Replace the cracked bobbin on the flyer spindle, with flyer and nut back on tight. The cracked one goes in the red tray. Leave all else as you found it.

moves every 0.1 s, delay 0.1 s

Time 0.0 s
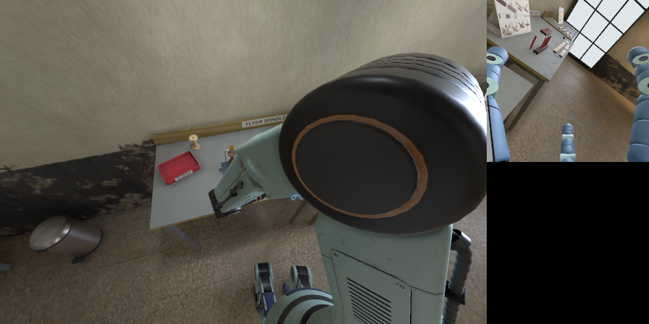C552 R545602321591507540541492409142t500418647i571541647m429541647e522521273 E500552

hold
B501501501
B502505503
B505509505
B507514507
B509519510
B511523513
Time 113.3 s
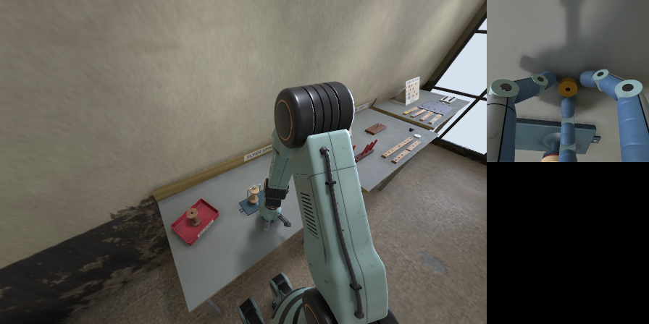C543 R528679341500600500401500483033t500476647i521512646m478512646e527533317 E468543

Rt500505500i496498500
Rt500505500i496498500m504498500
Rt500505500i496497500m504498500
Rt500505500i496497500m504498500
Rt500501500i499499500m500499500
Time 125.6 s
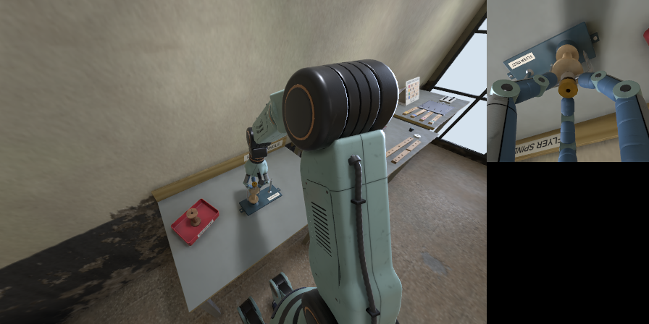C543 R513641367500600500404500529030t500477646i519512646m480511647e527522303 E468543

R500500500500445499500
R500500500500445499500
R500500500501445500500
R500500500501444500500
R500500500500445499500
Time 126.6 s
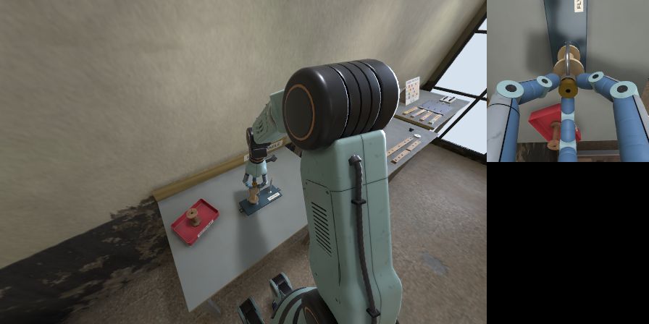C543 R513641367500600500500500400023t500481646i517510646m483509647e527522303 E468543

Ri499499501m500501500
Rt500505497i493495496m509496495
R500500500500503500500t500511493i484490490m517491489
R500500500500514500500t500514491i481489487m521488487
R500500500500527500500t500511494i485491491m516491491
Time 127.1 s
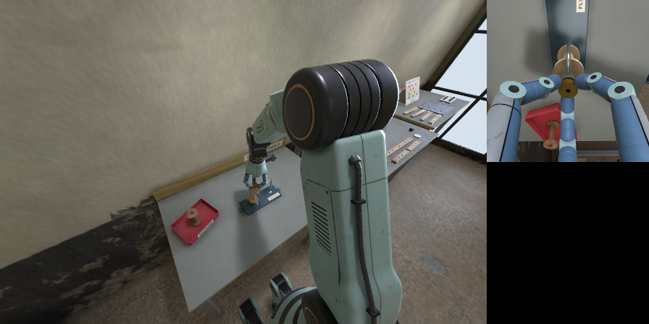C543 R513641367500600500498500400018t500483646i515509646m485508646e527522303 E468543

R500499500500541500500t500510495i485492492
R500499500500550500500
R500499500499555501500t500511495i484492491m516490491
R500499500499556501500t500513493i482491489m518489489
R500500500500556500500t500515492i480490487m520488487
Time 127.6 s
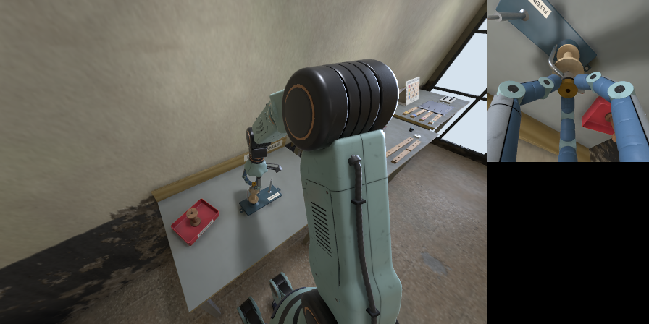C543 R513641367499600500424499435018t500483646i515508646m485508646e527522303 E468543

R500500500500556500500t500516492i479489487m521487487
R500499500499555501500i479490487
R500499500499556501500
R500499500499555500500
R500499500500555500500
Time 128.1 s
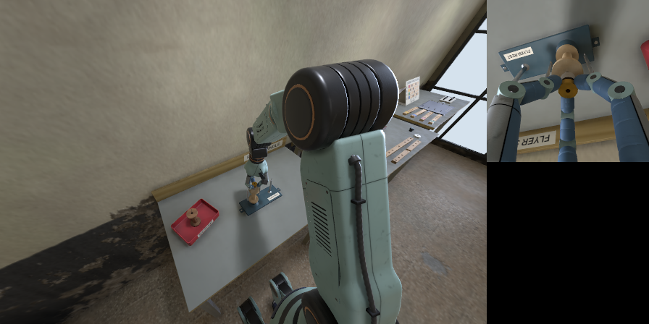C543 R513641367499600500406500533017t500483645i515508646m486508646e527522303 E468543

R500500500500556500500
R500500500500555500500
R500499500499555501500
R500499500499555501500
R500500500500556501500
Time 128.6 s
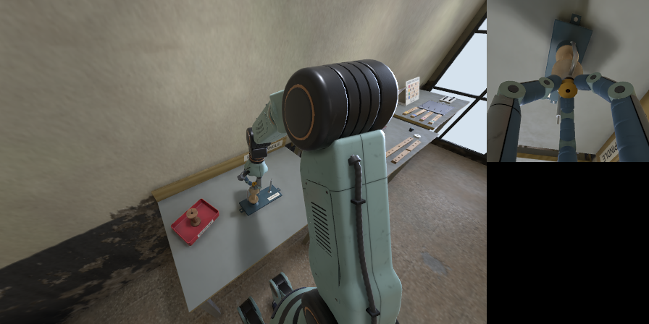C543 R513641367500600500482500598017t500483645i515508646m486508646e527522303 E468543

R500500500500555500500
R500499500500556500500
R500500500499556500500
R500500500500555501500
R500500500500555501500
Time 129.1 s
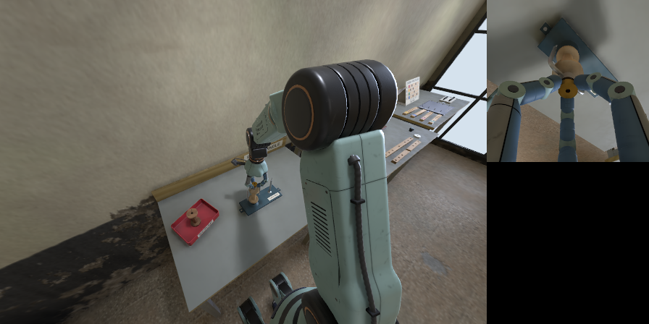C543 R513641367500600500575500566017t500483645i515508645m485507646e527523303 E468543

R500499500500556500500
R500500501499555500500
R500500500500555501500
R500499500500556500500
R500500500500556500500
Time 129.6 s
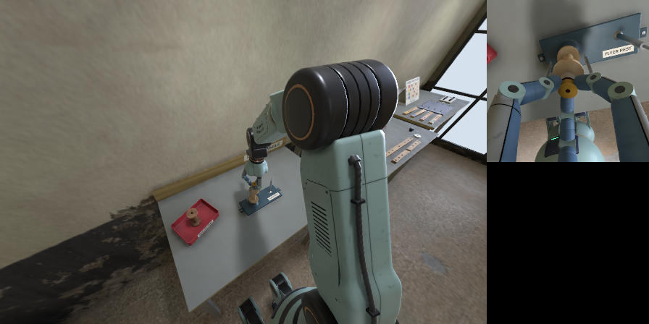C543 R513641367499600500595501469017t500483646i514508645m485507646e527522303 E468543

R500500501500554500500
R500499500500545500500
R500500500500536500500
R500500500500520500500
R500500500500507500500
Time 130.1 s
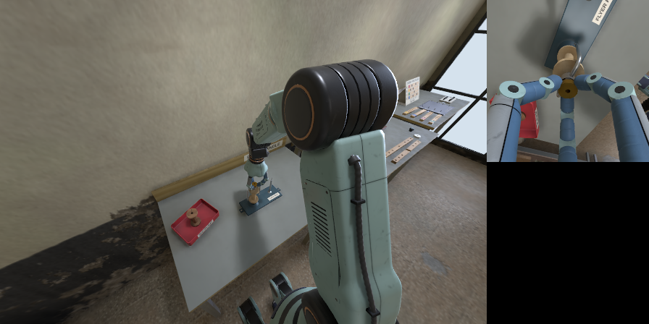C543 R513641367500600500541500409017t500483645i514509645m485507646e527522303 E468543

Rt500513493i482491490m518490489
R500499500500500500500t500511495i486493492m515492492
Rt500508496i489495494m511494494
Rt500503499i496498498m504498498
Rt500499500i501500500m499500500
Rt500497500i502501500m497501500
Rt500497500i502501500
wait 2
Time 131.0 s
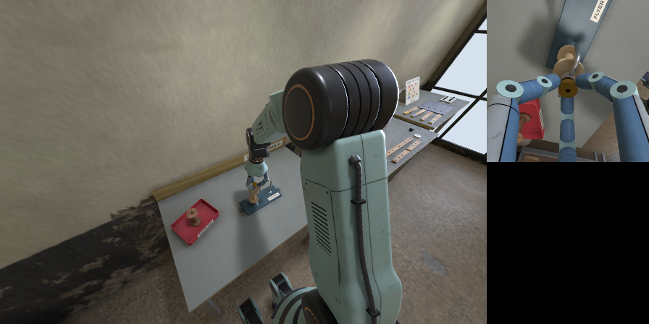C543 R513641367500600500539500408024t500480646i517510646m482509646e527522303 E468543

Rt500499500i501501500m498502500
R500501500500498500500t500498500i502501500
R500501500500486500500
R500500500500472500500i502501501
R500500500500459500500t500499501
R500500500500450500500
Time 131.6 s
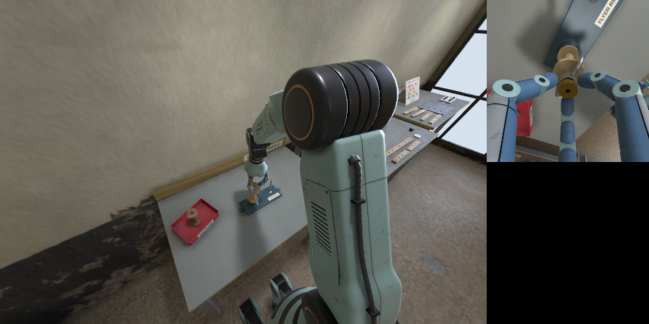C543 R513641367500600500557500418029t500478646i519511646m480511646e527522303 E468543

R500500500500446500500
R500500500501445500500
R500500500501444500500
R500500500500444500500
R500500500500445499500
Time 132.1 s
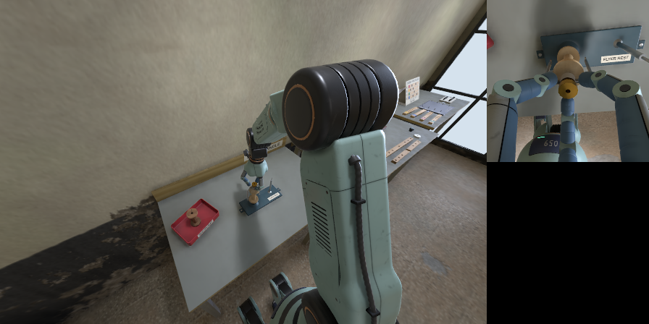C543 R513641367500600500600500504030t500477647i520512647m480511646e527522303 E468543

R501500501501445500500
R500500500501444500500
R500500500500445500500
R500500500500445499500
R500500500501445499500
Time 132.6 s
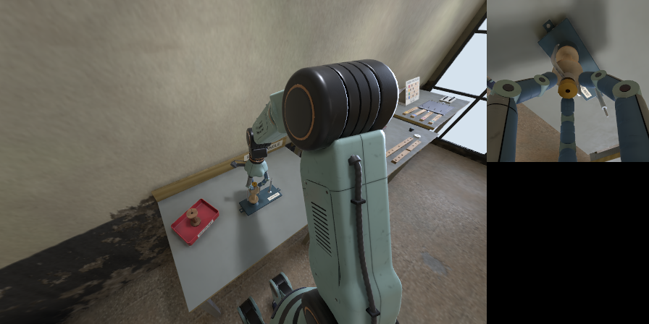C543 R513641367499600500547500588030t500477647i520512647m480511646e527522303 E468543

R500500500501444500500
R500500500500445500500
R500500500500446499500
R500500500500445499500
R500500500500445500500
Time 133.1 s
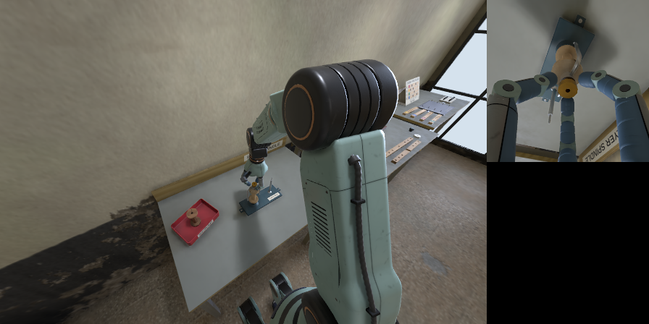C543 R513641367500600500447500585030t500477647i520512647m480511646e527522303 E468543

R500500500500444500500
R500500500501446500500
R500500500501446500500
R500500500500446499500
R500500500500445499500
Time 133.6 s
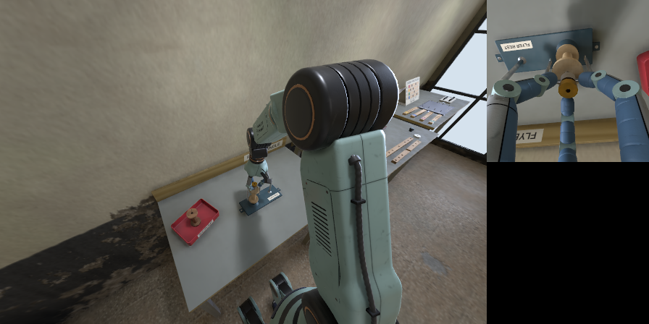C543 R513641367499600500400499498030t500477647i520512647m480511646e527522303 E468543

R500500500501443500500
R500500500501444500500
R500500500501445499500
R500500500500447499500t500506500i495497500m504498501
R500500500500454500500
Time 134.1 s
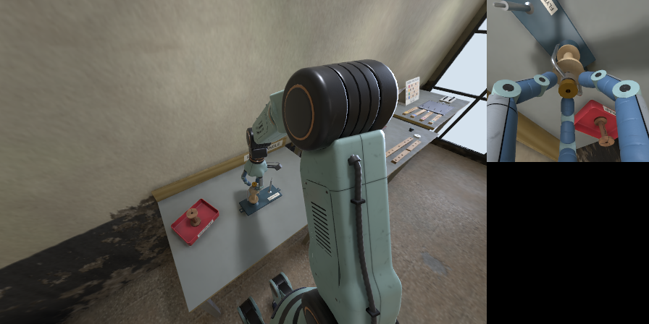C543 R513641367500600500451500413030t500477647i520512647m480511646e527522303 E468543

R500500500500464500500t500506500i495497500m504498500
R500500500500480500500t500506500i495497500m506497500
R500500500500493500500t500502499i498498499m503499499
Rt500508495i490494494m511494494
Rt500515492i481489488m519489488
